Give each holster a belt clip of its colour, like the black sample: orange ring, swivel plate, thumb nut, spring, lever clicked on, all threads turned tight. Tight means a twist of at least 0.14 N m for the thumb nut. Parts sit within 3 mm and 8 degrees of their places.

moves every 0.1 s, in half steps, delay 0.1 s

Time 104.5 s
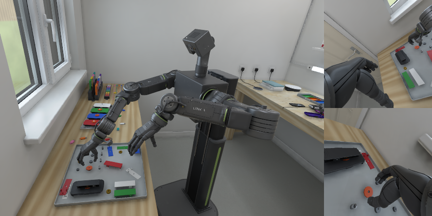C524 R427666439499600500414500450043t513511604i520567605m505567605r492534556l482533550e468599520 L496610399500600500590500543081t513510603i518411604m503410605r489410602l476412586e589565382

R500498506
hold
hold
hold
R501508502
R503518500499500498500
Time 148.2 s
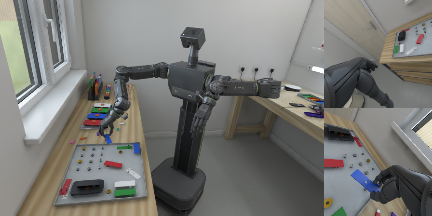C524 R436654486499600500414499448019t513523605i521554605m505555605r491535547l482535543e445587567 L556610446500600500557500582081t513510603i518411604m503410605r489410602l476412586e645565477

R421494641500442497500m500495498e467484673
R421498641499442498500e483490665
R422498640500442500500i498494498m500494498r500500499e496492653
R421498638500442500500e507492641
R421498638500442500500
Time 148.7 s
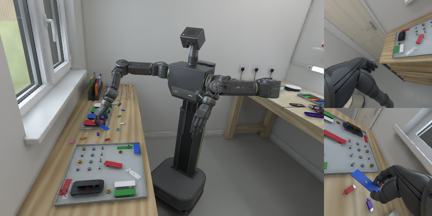C524 R420654515500600500442500418018t513524604i520554605m505556605r491536547l482535543e438584602 L556610446500600500557500582081t513510603i518411604m503410605r489410602l476412586e645565477

R418498638500442500500
R420498637500442500500
R420500637500440500500
R421504636498440501500
R423508634497440500500
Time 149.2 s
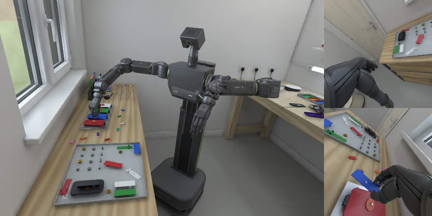C524 R403654544501600501479501402018t513524604i520554605m504556605r491536547l482535543e443584624 L556610446500600500557500582081t513510603i518411604m503410605r489410602l476412586e645565477

R428516628497444500500
R436524616497448500500
R452528586498460501500
R470530554498474501500
R485522526t500510498
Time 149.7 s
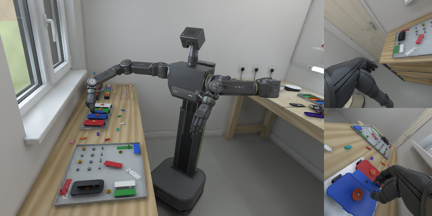C524 R390659567501600500514500401018t513524604i520554605m504556605r491536547l482535543e443587625 L556610446500600500557500582081t513510603i518411604m503410605r489410602l476412586e645565477

R496510511501494502500
hold
Rt500508497i499496499m501495498
R503498500t500507498
Rr500500501l500500501
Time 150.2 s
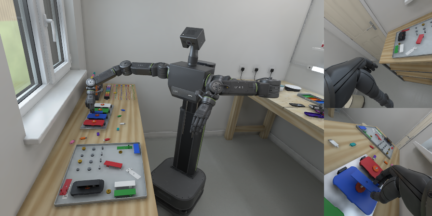C524 R389661570500600500518500402018t512524604i520554605m505556605r491536547l482535543e442589622 L556610446500600500557500582081t513510603i518411604m503410605r489410602l476412586e645565477

Ri499497499
hold
R504498499
R506498498
hold
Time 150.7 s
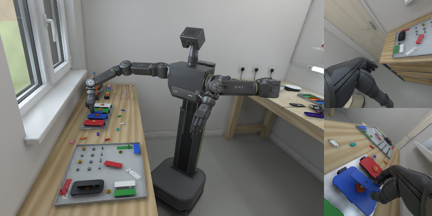C524 R389661569500600500518500402019t512523604i520554605m505556605r491536548l481535543e442589622 L556610446500600500557500582081t513510603i518411604m503410605r489410602l476412586e645565477

hold
hold
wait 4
Rt501507499m500496499
R501498502
R500502503
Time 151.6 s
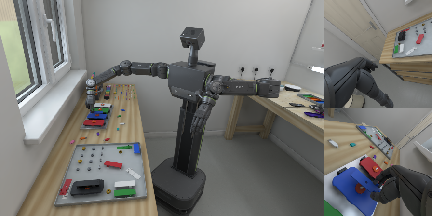C524 R389661569500600500518500402019t512523605i520554605m505556605r491536548l482535543e442589623 L556610446500600500557500582081t513510603i518411604m503410605r489410602l476412586e645565477

R498504507500502497500
R497508508
R497508508502502496500
R500510506
R500512503
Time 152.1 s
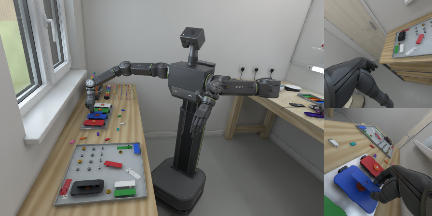C524 R388663570502600501517500402019t512524605i520554605m505556605r491536548l482535543e442590621 L556610446500600500557500582081t513510603i518411604m503410605r489410602l476412586e645565477

R501512502
R501508502
R501506502
Rt502508498
hold
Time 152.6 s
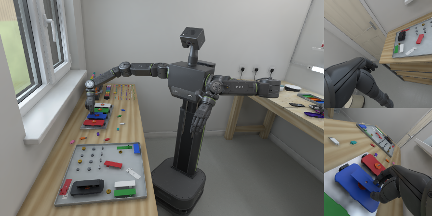C524 R388665571502600501517501402019t512524605i520554605m505556605r491536548l482535543e442591620 L556610446500600500557500582081t513510603i518411604m503410605r489410602l476412586e645565477

R500500500
R502500499
hold
R504500499
hold
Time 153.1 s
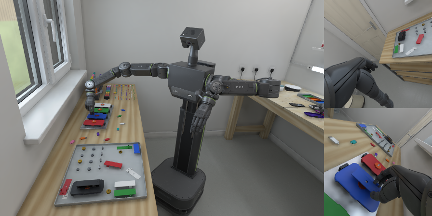C524 R388665570502600501517501402019t513524605i520555605m505556605r491536548l482535543e442591619 L556610446500600500557500582081t513510603i518411604m503410605r489410602l476412586e645565477

R504500502t500507498m500495498
R503500503
R503502503
R501504502
R503506500
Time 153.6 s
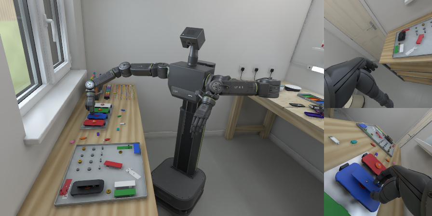C524 R388666571502600501517501402019t513524604i520555605m505556605r491536548l482535543e442591619 L556610446500600500557500582081t513510603i518411604m503410605r489410602l476412586e645565477

R503506500t500506499i500497500m500496499
Rt500503500i500499500m500498500
R503502500t500499500i500501500m500501500
hold
Rt500498500i499502500m500502500
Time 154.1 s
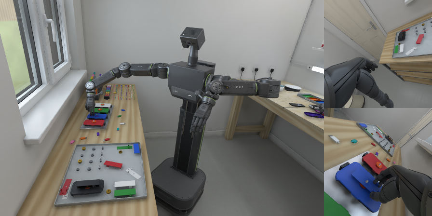C524 R388667570502600501517501402021t513523605i521556606m504557606r491536548l482535543e442592619 L556610446500600500557500582081t513510603i518411604m503410605r489410602l476412586e645565477

R501498502t500498500i500502500m500502500
Rt500496500i500504500m500504500
Rt500494500i500506500m501506500r500500502l500500502
Rm501504500r500500503l501498504
Rr500500504l500499503
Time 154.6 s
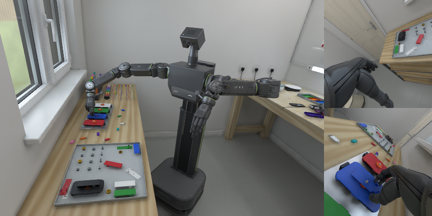C524 R388667570502600501517501402032t513517605i520561606m505562606r491536549l481535545e442592619 L556610446500600500557500582081t513510603i518411604m503410605r489410602l476412586e645565477

Rr500500503
Rr500498503l500500501
Rr500498503l500500501
hold
Rl500500501
Rr500500501l501499502
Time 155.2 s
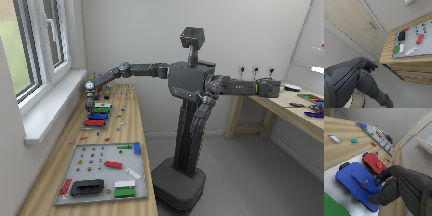C524 R388667570502600501517501402035t513515605i520563606m505563606r492534555l482533549e442592619 L556610446500600500557500582081t513510603i518411604m503410605r489410602l476412586e645565477

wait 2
R504486502497500503500
R504472502497500505500t500498500i500502500m500502500
R504452502
R503440500
R501448502
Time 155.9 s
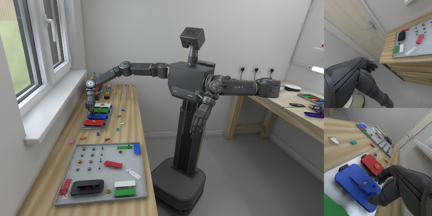C524 R388663571500600500517500401038t513514605i520565606m505565606r492534556l482533550e442590622 L556610446500600500557500582081t513510603i518411604m503410605r489410602l476412586e645565477

hold
R503488500
hold
hold
hold
B503503500
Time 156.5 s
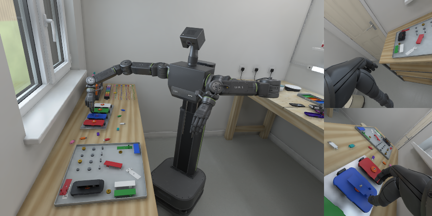C524 R388658570500600500517500402039t513514605i520565606m505565606r492534556l482533550e443588624 L556610446500600500557500582081t513510603i518411604m503410605r489410602l476412586e645565477

B512511500
B522519500
B525521501
B519516501
hold
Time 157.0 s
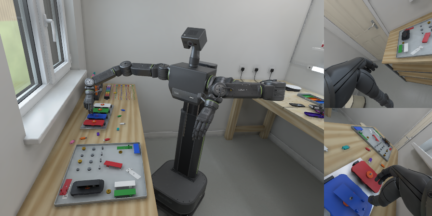C524 R389658558500600500517500402039t513514605i520565606m505565606r492534556l482533550e444588615 L557611434500600501557500582081t513510603i518411604m503410605r489410602l476412586e646565467

hold
hold
hold
hold
hold
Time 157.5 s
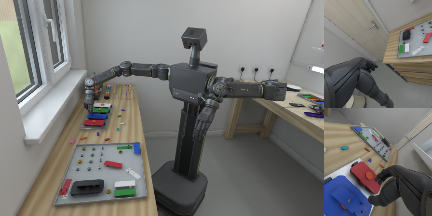C524 R389658559500600499517499402039t513514605i520565606m505565606r492534556l482533550e444588613 L557609435500600500557500582081t513510603i518411604m503410605r489410602l476412586e646565465

hold
hold
hold
hold
hold
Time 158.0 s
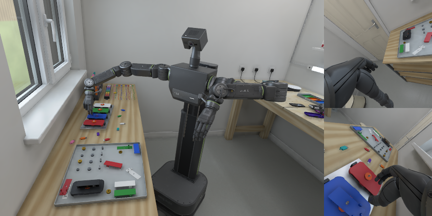C524 R389658558500600500517500402039t513514605i520565606m505565606r492534556l482533550e444588612 L557610434500600500557500582081t513510603i518411604m503410605r489410602l476412586e646565465

hold
hold
R517488483500504500500
R534480460500508500500
R561476427500516500500
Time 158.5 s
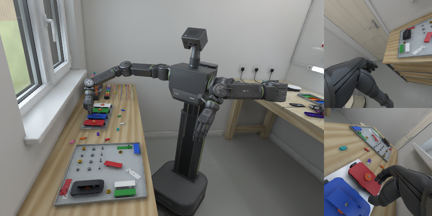C524 R390657557500600500516500401039t513514605i520565606m505565606r492534556l482533550e444588612 L557610434500600500557500582081t513510603i518411604m503410605r489410602l476412586e646565465

R582480399500522500500
R596484381500524500500
R602488373498526501500
R602492373497526500500
R602496373497528500500e482496455
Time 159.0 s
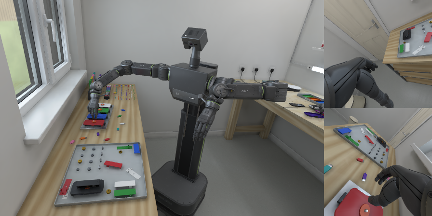C524 R407654535499600501501501400039t513514605i520565606m505565606r492534556l482533550e445586615 L557610434500600500557500582081t513510603i518411604m503410605r489410602l476412586e646565465

R602496373499528498500e479492439
R604496372497526500500
R602496373497526500500
R602498373497526500500
R599498373497528500500
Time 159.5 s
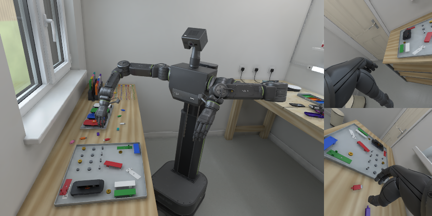C524 R427654509500600501483501402039t513514605i520565606m505565606r492534556l482533550e441585603 L557610434500600500557500582081t513510603i518411604m503410605r489410602l476412586e646565465

R599498373498528501500
R599498373498528501500e502508364
R602498373498528501500
R602496373497528500500
R602498373497528500500
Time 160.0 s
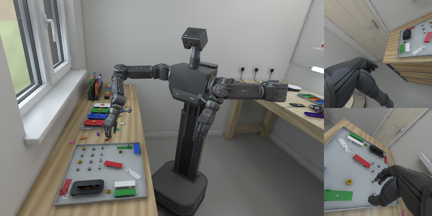C524 R447654482500600501464501407039t513514605i520565606m505565606r492534556l482533550e440587578 L557610434500600500557500582081t513510603i518411604m503410605r489410602l476412586e646565465

R601498375497528500500e553520350
R601504375500528500500e569518349
R599512376500528500500e584520352
R597524380500526500500e597530362
R588540393497524500500e602538382
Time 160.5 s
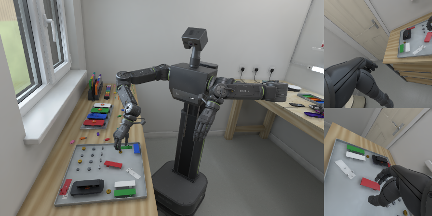C524 R467655456500600501447501415039t513514605i520565606m505565606r492534556l482533550e451591547 L557610434500600500557500582081t513510603i518411604m503410605r489410602l476412586e646565465

R572550412497520500500
R548552443
R527544469498508501500
R508528491
hold
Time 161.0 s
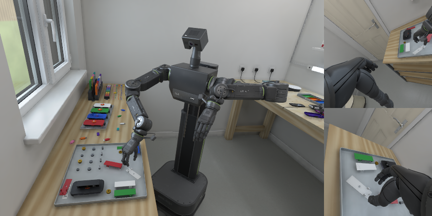C524 R479664440500600500438500422039t513514605i520565606m505565606r492534556l482533550e468598528 L558610433500600500557500582081t513510603i518411604m503410605r489410602l476412586e646565465

hold
hold
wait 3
R495498504
hold
R495498504
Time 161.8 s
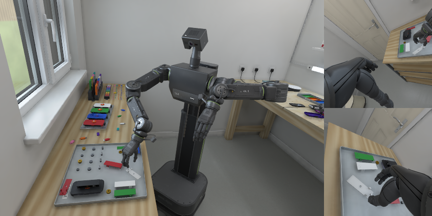C524 R479666440500600500437500422039t513514605i520565606m505565606r492534556l482533550e469599528 L558610433500600500557500582081t513510603i518411604m503410605r489410602l476412586e646565465

hold
hold
hold
R500508503
R498520501
R498536501
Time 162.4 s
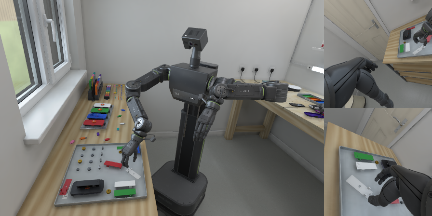C524 R478666440500600500437500422039t513514605i520565606m505565606r492534556l482533550e469599528 L558610433500600500557500582081t513510603i518411604m503410605r489410602l476412586e646565465

R500546500
R501546502499500498500
R501538502
R500526503
R498516504
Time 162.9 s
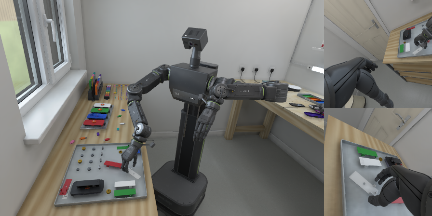C524 R478674440500600500437500422039t513514605i520565606m505565606r492534556l482533550e471604527 L558610433500600500557500582081t513510603i518411604m503410605r489410602l476412586e646565465

hold
hold
hold
Rt500504500i500496500m500496500
Rt500506500i500494500m500494500
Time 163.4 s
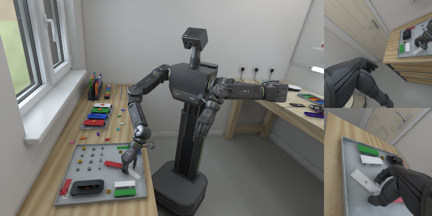C524 R478676440500600500437500422038t513514605i520565606m505565606r492534556l482533550e472606527 L558610433500600500557500582081t513510603i518411604m503410605r489410602l476412586e646565465

Rt500506500i500494500m500494500
Rt500505500i500494500m500494500
Rt500505500i500494500m500494500
Rt500505500i500494500m500494500
Rt500500499i500499500m500494500
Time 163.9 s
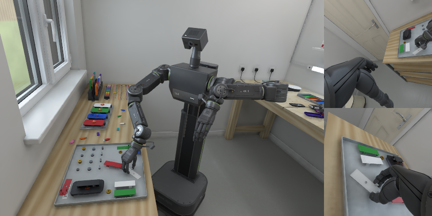C524 R478676440500600500437500422022t513521605i520556606m505555606r492534556l482533550e472606527 L558610433500600500557500582081t513510603i518411604m503410605r489410602l476412586e646565465

Rt500504499i499497499m500498499
Rt501510498i499495499m500497498r500500498l500500499
Ri499496499m500498498l501500498
Ri499495499m500497499r500500497
R500494503l501500498
R500488503t500509498m500496499r500500498l500500498
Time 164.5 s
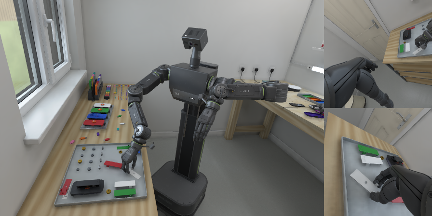C524 R478676440500600500437500422020t513522605i520555606m505554605r492533554l483533548e472606527 L558610433500600500557500582081t513510603i518411604m503410605r489410602l476412586e646565465

R500476503i499494498m500496498r500500498l500500498e496482495
R500462503r500500498l500500498
R500440503r500500498l500501498
R500422503t501510498r500500498
R500416503r500501498l500501499
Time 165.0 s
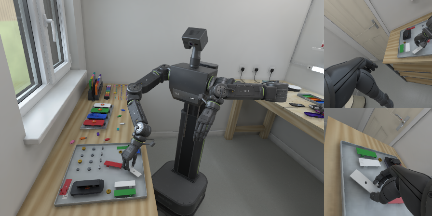C524 R478671440500600500437500422020t512522605i520554605m505554605r492533550l482533545e470602528 L558610433500600500557500582081t513510603i518411604m503410605r489410602l476412586e646565465

R500422503m500495499l500501499
R498446504t502511497m500495498r500501499
R500472503r500501499l500501499
hold
Rt501511497i499494498m500494498
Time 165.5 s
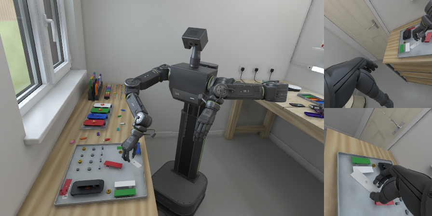C524 R478658440500600500437500422019t513522605i520554605m505554605r492535548l482535543e467596529 L558610434500600500557500582081t513510603i518411604m503410605r489410602l476412586e646565465

R500498503r500501499
hold
B498497498
B492489490
B483478480
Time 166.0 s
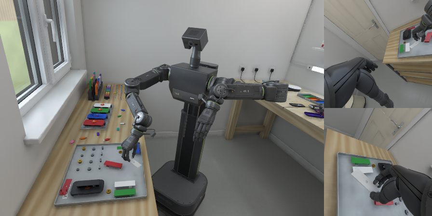C524 R478658440500600500437500422018t513523604i521554605m505555606r492536547l482535543e467596529 L557610434500600500557500582081t513510603i518411604m503410605r489410602l476412586e646565465

B473468470
B466459462
B462454457
B460452455
B461453456
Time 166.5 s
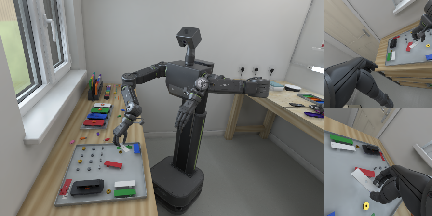C524 R458657473500600500429500430018t513523604i521554605m505555606r492536547l482535543e456595563 L536610458500600500566500575081t513510603i518411604m503410605r489410602l476412586e628564479

B465457460
B471464466
B478473475
B487484485
hold
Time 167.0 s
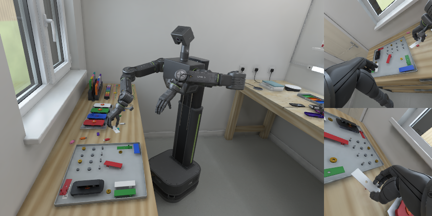C524 R440657516500600499420500440018t513523604i521554605m505555606r492536547l482535543e451596603 L515610490500600500575500566081t513510603i518411604m503410605r489410602l476412586e609565497

hold
hold
hold
hold
hold
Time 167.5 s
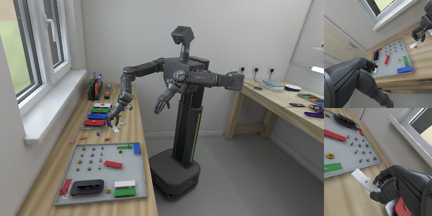C524 R439658516500600500420500440018t513523604i521554605m505555606r492536547l482535543e451596606 L514611490500600501576500565081t513510603i518411604m503410605r489410602l476412586e608565499

hold
Rt499510497m500493497
hold
hold
hold
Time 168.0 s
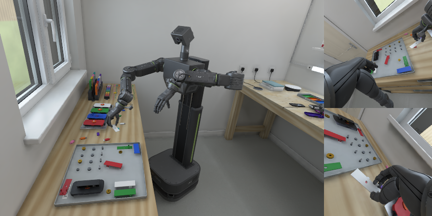C524 R439658517500600500420500440018t512523604i521553605m505554606r492536547l482535543e450596606 L514610491500600500576500565081t513510603i518411604m503410605r489410602l476412586e608565499

hold
hold
R490490525500494500500t502511497i499496499
R475482551500486500500
R450476590500474500500
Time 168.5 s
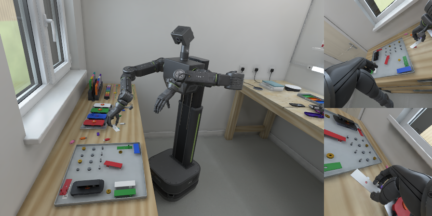C524 R439657518500600500420500440018t512523604i521553605m505554606r492536547l482535543e450595606 L514610491500600500576500565081t513510603i518411604m503410605r489410602l476412586e608565499

R435480621500464500500e434476632
R424486642500458500500e438472653
R422492648500456500500
R420494650502456499500
R420496650502456499500
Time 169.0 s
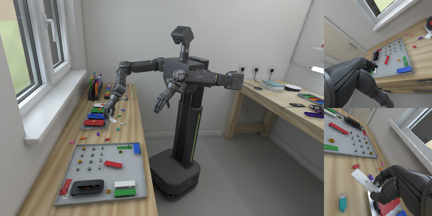C524 R426654540500600500436499423018t513523604i521554605m505555606r492536547l482535543e438591632 L514610491500600500576500565081t513510603i518411604m503410605r489410602l476412586e608565499

R420498650502456499500
R420498650499456498500
R420498650499456498500
R419498648499456498500e518498601
R419498648500454500500e520504585
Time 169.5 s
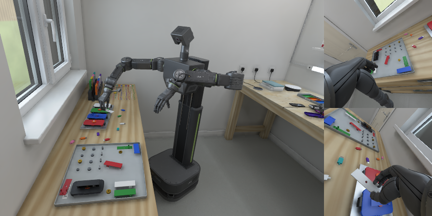C524 R411654571500600500463500407018t513523604i521554605m505555606r492536547l482535543e437588662 L514610491500600500576500565081t513510603i518411604m503410605r489410602l476412586e608565499

R420500647500454500500e520510567
R420502647498454501500e517516551
R423508644498454501500e513518531
R428516638498456501500
R435524624500460500500
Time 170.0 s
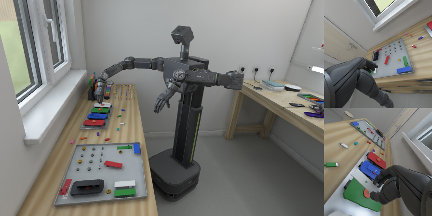C524 R394655601500600500494500400018t513523604i521554605m505555606r492536547l482535543e442590676 L514610491500600500576500565081t513510603i518411604m503410605r489410602l476412586e608565499

R451530594500470500500
R470532560500480500500
R486524530
hold
hold
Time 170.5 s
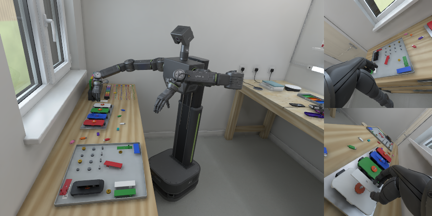C524 R384660620501600499514499401018t513523604i521554605m505555606r492536547l482535543e441595674 L514610491500600500576500565081t513510603i518411604m503410605r489410602l476412586e608564499

hold
hold
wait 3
R504498499
hold
R504498499
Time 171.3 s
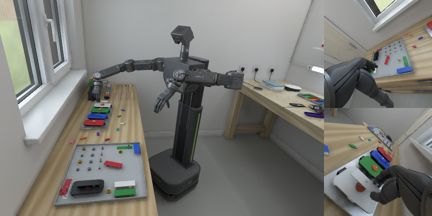C524 R384661620501600500514500401018t513523604i521554605m505555606r492536547l482535543e441595673 L514610491500600500576500565081t513510603i518411604m503410605r489410602l476412586e608564499

hold
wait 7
R501502502500498503500t501510498i498495499m500492497
R500506503498494504500
R498510504497492505500
R500512503495494504500
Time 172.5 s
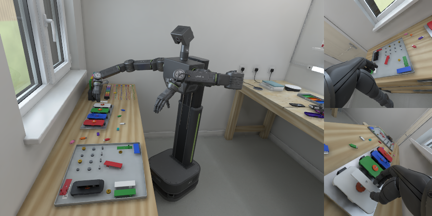C524 R384661620500600500515500401018t513523604i520553605m505554605r492536547l482535543e441596673 L514610491500600500576500565081t513510603i518411604m503410605r489410602l476412586e608564499

R501512502497496503500
R501512502
R503510500
R503506500
R501504502
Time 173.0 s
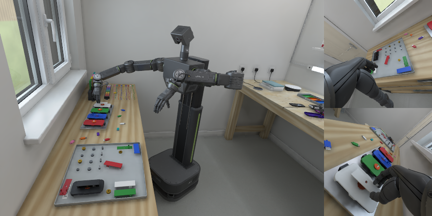C524 R384664620498600498518498402019t513522604i520553605m505554605r492536547l482535543e441597672 L514610491500600500576500565081t513510603i518411604m503410605r489410602l476412586e608564499

hold
R500500500
Rt499511498m500493497
R502500499
hold
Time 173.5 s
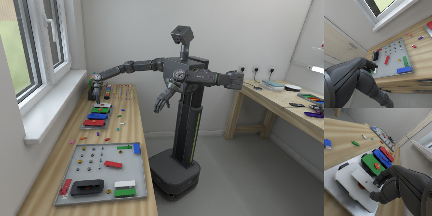C524 R384665620498600498518498402019t513522605i520553605m505554605r492536547l482535543e441598672 L514610491500600500576500565081t513510603i518411604m503410605r489410602l476412586e608564499

R503500500
R504500502
hold
R504502502
R503504500
